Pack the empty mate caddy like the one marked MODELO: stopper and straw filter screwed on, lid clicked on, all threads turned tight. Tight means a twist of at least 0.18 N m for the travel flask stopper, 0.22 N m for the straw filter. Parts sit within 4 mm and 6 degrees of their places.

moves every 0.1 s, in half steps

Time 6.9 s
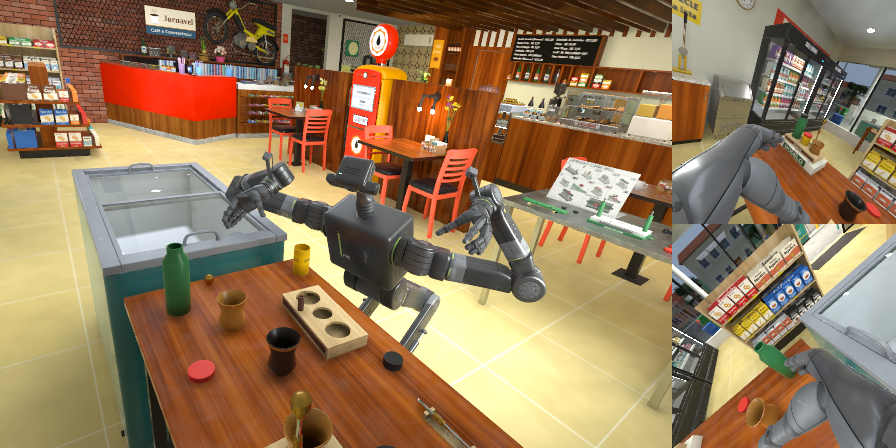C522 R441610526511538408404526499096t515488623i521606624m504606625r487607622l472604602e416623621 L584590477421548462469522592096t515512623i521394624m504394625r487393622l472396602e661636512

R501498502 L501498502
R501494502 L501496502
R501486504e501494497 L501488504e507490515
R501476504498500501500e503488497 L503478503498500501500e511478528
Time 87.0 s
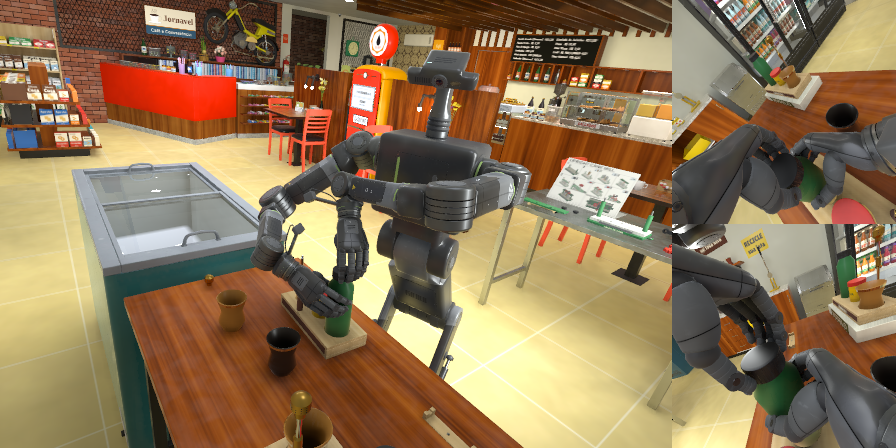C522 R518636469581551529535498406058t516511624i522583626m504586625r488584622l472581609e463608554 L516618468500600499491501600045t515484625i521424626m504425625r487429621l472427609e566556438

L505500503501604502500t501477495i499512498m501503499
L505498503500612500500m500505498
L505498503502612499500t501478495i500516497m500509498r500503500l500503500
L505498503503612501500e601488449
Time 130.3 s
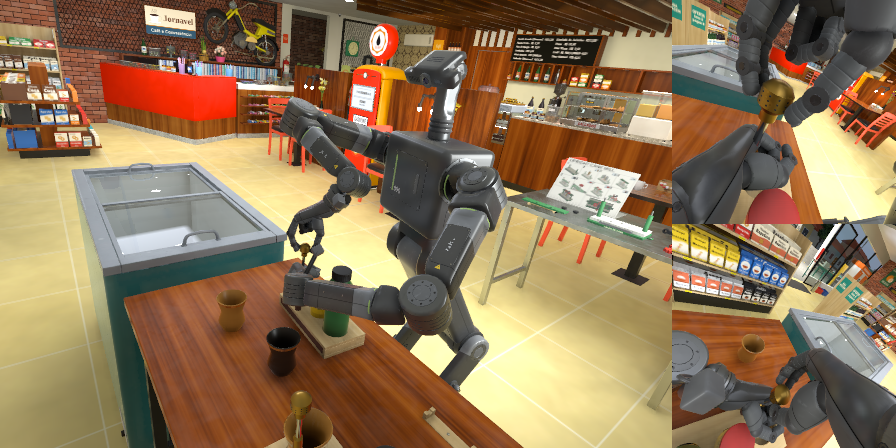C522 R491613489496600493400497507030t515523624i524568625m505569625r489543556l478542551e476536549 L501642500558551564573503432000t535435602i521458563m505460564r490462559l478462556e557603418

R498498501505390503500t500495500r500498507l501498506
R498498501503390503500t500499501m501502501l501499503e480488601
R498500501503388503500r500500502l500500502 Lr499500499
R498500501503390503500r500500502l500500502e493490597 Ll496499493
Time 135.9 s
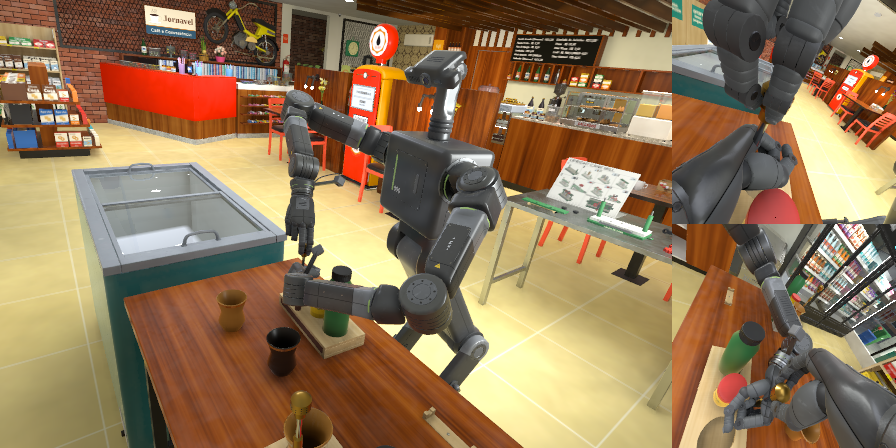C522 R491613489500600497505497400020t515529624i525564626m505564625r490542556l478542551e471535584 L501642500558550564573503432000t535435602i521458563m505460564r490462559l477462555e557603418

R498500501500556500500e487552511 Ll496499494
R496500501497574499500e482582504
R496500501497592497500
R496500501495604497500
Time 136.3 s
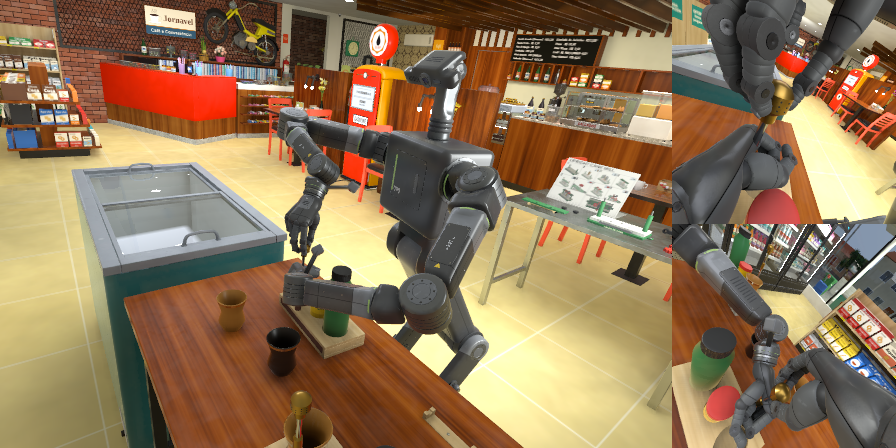C522 R491613489500600495449496414020t515529624i525564626m505563625r490542556l478542551e468547583 L501642500558551564573503432000t535435602i521458563m505460564r490462559l477463556e557603418

R496500499497608499500
R496500499497610497500e509512390
R496500501497612497500e515500388
R496498501499610498500t501525491m501489496r500501499e524502390
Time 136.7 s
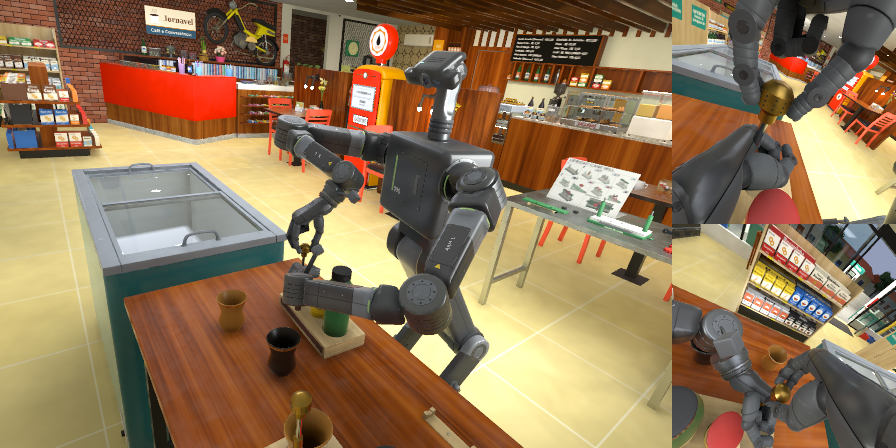C522 R491613489498600493403496477020t515528624i525564626m505563625r490542556l478542551e469551563 L501642500558550564573503432000t535435602i521458563m505460564r490462559l477463556e557603418

R496500501499610498500e531478398 Lr500499500
R499500503499610496500e542444407
R497498503499606496500e550424419
R497498503499572498500i497489496e535448451
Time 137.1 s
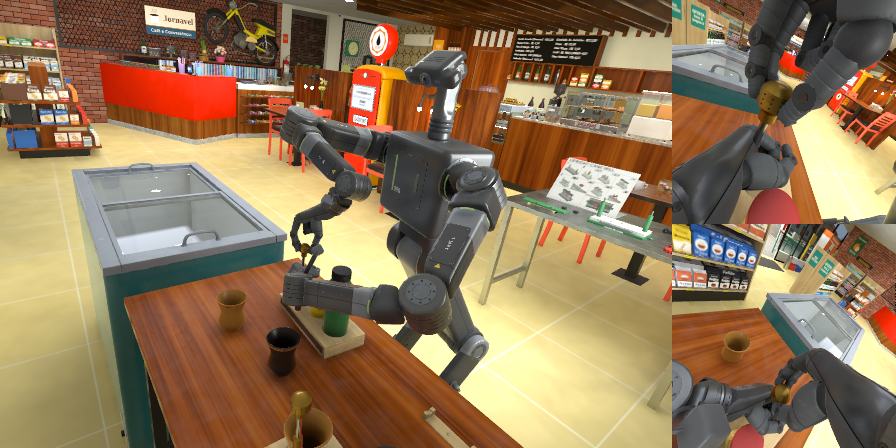C522 R491613488495600494414499550020t513528624i525563625m507564625r490543555l478542551e477542543 L501642500558551564573503432000t535435602i521458563m505460564r490462559l477462556e557603418

hold
Rt504524492
Rt505524492
Rt504520494i498491497m499491496
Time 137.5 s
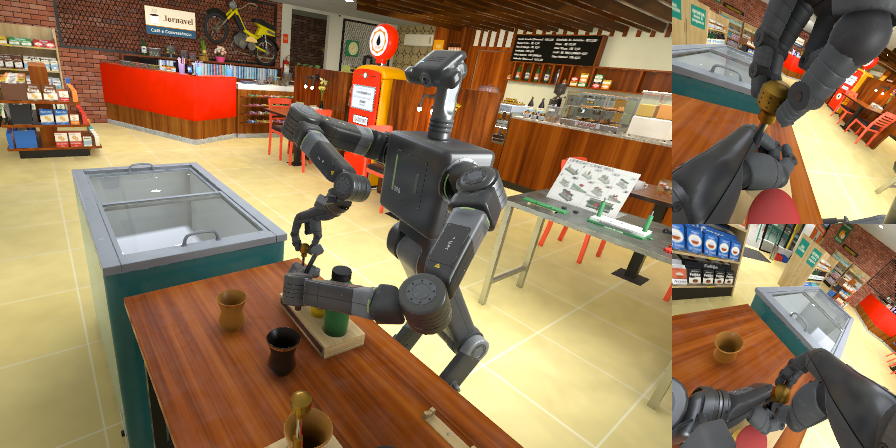C522 R491613489495600494416499555020t514528624i524563625m507563625r490543555l478542551e479540541 L501642500558551564573503432000t535435602i521458563m505460564r490462559l477462556e557603418

Rt501508498i499497499m500497499 Ll496499494
Rt499500500i500501500m500501500
R497498503500496500500t499499500i500501500m500502500 Lr500500499
R499498503500490500500t499499500i500502500m500502500
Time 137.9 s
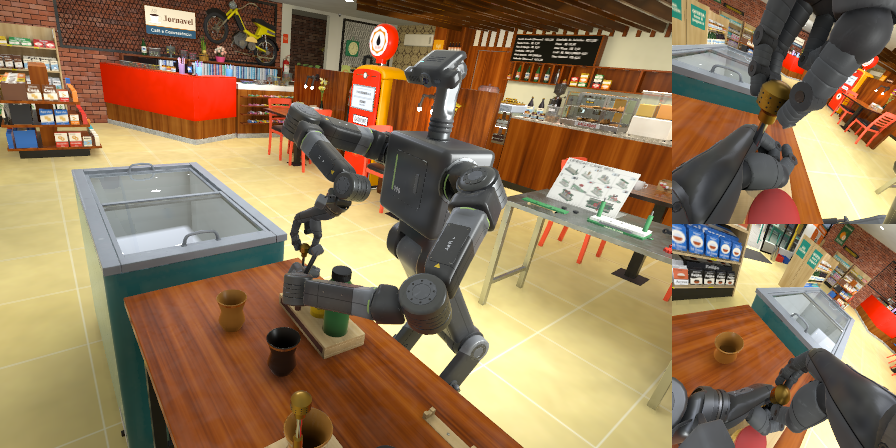C522 R491613489494600494415498553025t513525625i524564625m507565625r490543555l478542551e479539541 L501642500558551564573503432000t535435602i521458563m505460564r490462559l477463556e557603418

R499500503502460499500t500499499i500502500m500503500 Ll495498494
R497500503503422501500t500497499i500505500m500505500r500500501l500500501e488474542 Ll496498494
R497500503503400503500t501493500i500508500m500508500r500498504l501498504 Lr500499499l495498494
R497500503503394503500t501495500m500506500r500497505l500499503 Ll496498494
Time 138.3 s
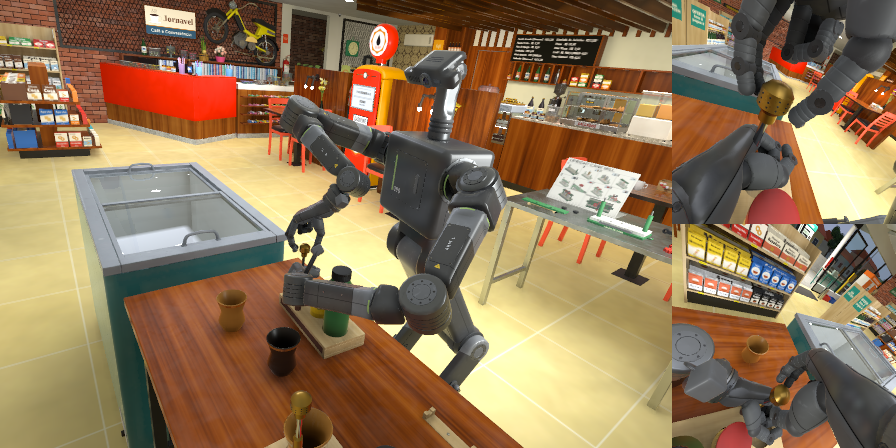C522 R491613489496600494400496498037t514520624i524571625m507572626r490541558l478541553e476535549 L501642500558551564573503432000t535435602i521458563m505460564r490462559l476463556e557603418

R498498501503392503500t501498500r500498506l501498505e478478589 Ll495498494
R498498501503392503500t501501500l500500503
R497498499503392503500l500500503e483492604
R498500501503392503500r500500502l500500502e491492597
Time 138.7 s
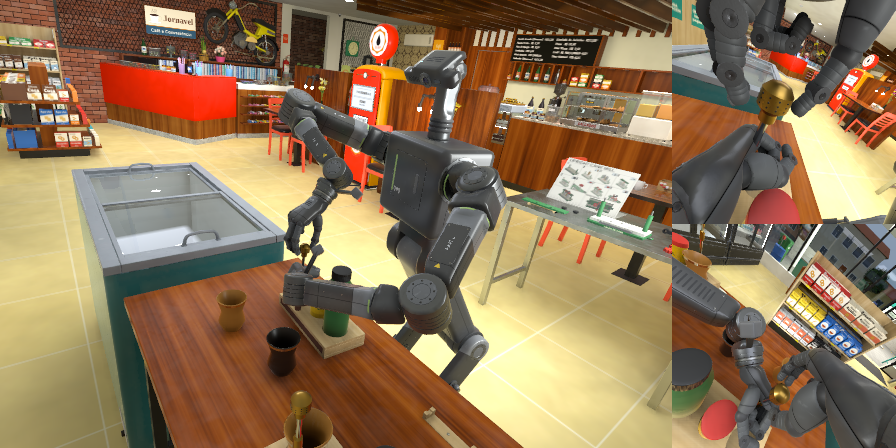C522 R491613489498600495432495427039t515520624i524573625m507574626r490540563l478540557e472532569 L501642500558551564573503432000t535435602i521458563m505460564r490462559l476463556e557603418

R498500501503396503500r500500502 Ll495498494
R498500501503406501500r500500502e513464546
R497498497502424499500r500500502l501500501 Lr501499500
R496496495500450500500
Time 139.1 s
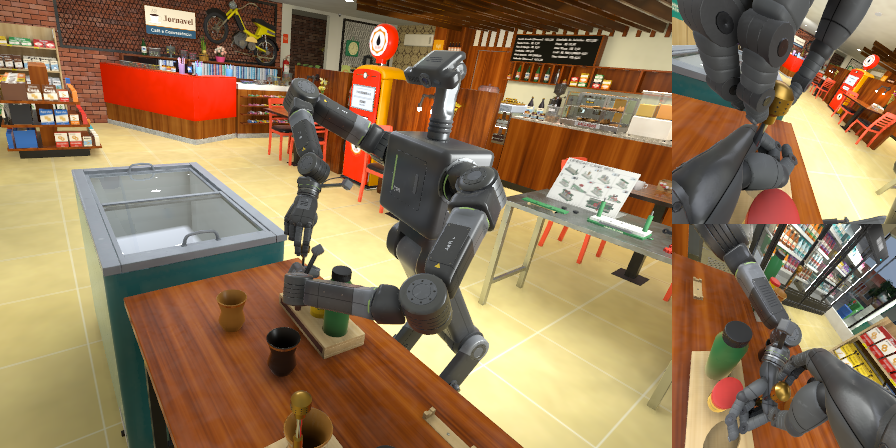C522 R491613489499600497489497401038t515520624i524573625m507574626r490540566l479540559e474525579 L501642500557551564573503432000t535435602i521458563m505460564r491462559l475463556e557603418

R497498497500468500500l500499501 Ll495498494
R498500501500474500500l500499501e521460474
R497498499500474500500e518468477
R496498499501476502500
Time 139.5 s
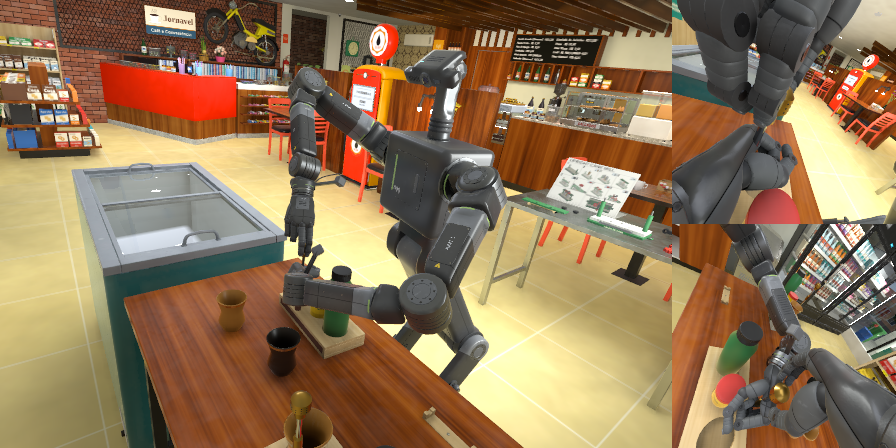C522 R491613488500600497507497400038t515520624i524573625m507574626r490540566l479539560e478517574 L501642500558551564573503432000t535435602i521458563m505460564r491462559l475463556e557603418

R497500499501476502500
R500500500502474499500 Lr500500499
R500500500502468499500
R500500500503450501500e462616531
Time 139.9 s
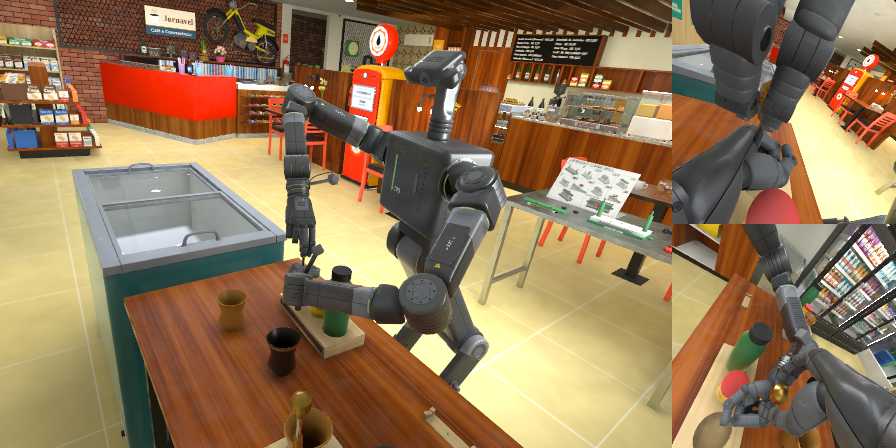C522 R491613488499600498530498405038t515520624i524573625m507574626r490540566l479539560e472530580 L501642500558551564573503432000t535435602i521458563m505460564r491462559l475463556e557603418

R500500500501434504500e466636517
R499500503501422502500e478624490
R498500501503408503500 Lr500499499
R502500499503396503500
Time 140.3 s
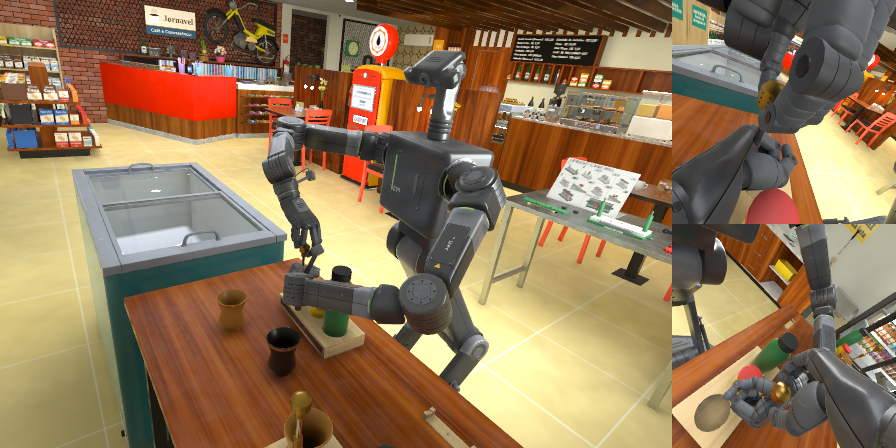C522 R490613488498600499580501440038t515520624i524573625m507574626r490540566l479539560e467554579 L501642500557551564573503432000t535435602i521458563m505460564r491462559l475463556e557603418

R501498497503390503500e506524406
R502500499504390505500
R502498499504390505500e520502397
R501500502504390505500e526484397
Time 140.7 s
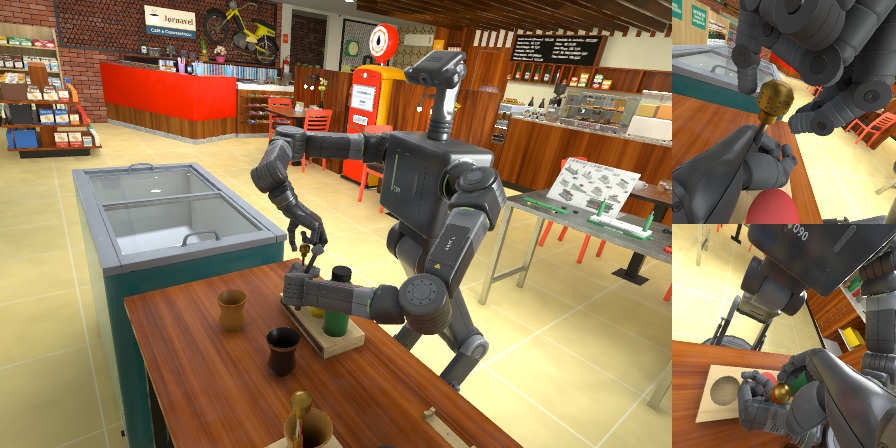C522 R491613488497600499599503516038t515520624i524573625m507574626r490540566l479539560e469558559 L501642500558551564573503432000t535435602i521458563m505460564r491462559l475463556e557603418

R501500502504390507500
R501498502504388507500e533480418
R501500502504390507500e533472431
R497498503504390507500
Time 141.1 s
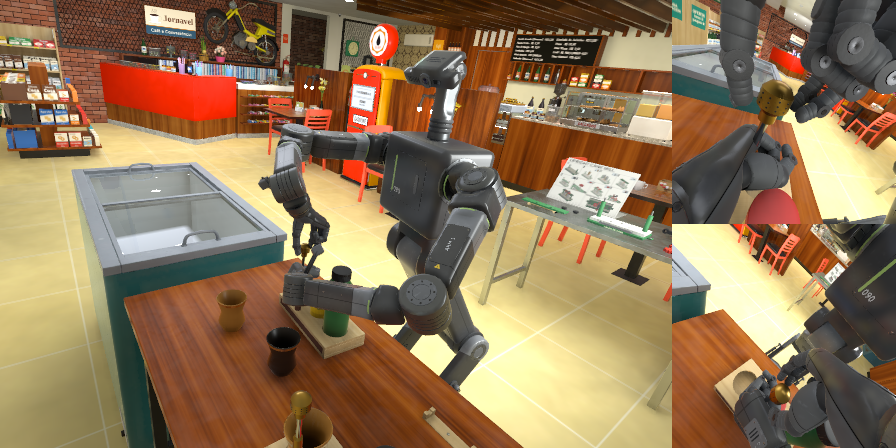C522 R491613488495600498556505583038t515520624i524573625m507574626r490540566l479539560e475554542 L501642500558551564573503432000t535435602i521458563m505460564r491462559l475463556e557603418

R497498503504390505500e520494462
R499498503504406505500
R499498503503444503500
Lr500500499
